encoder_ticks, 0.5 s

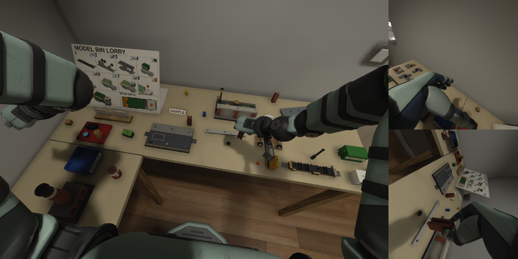R joints 130 6 1 116 -27 17 -89, 513 -126 1011, 44 -14 -89, 29 96 -1, 7, tips 13 26 104, 13 53 105, 5 38 53, -9 35 47. L joints 168 -1 -4 139 54 -9 143, 361 452 1242, 66 55 -51, 72 -65 24, 81, tips 13 10 103, 18 -89 104, 3 -89 105, -11 -90 102. Torso joints 844. Base. Head 8 56. Camera 125 10 1565, 55 7 -83, 13 -99 0
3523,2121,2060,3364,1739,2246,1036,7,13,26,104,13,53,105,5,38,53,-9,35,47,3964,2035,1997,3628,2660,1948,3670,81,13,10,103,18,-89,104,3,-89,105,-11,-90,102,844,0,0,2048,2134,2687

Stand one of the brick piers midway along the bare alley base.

3517,2119,2062,3352,1742,2240,1043,0,14,35,102,15,45,102,5,38,53,-9,35,48,3953,2037,1996,3617,2660,1948,3666,81,13,10,103,18,-89,104,3,-89,105,-11,-90,102,844,23,0,2097,2134,2687
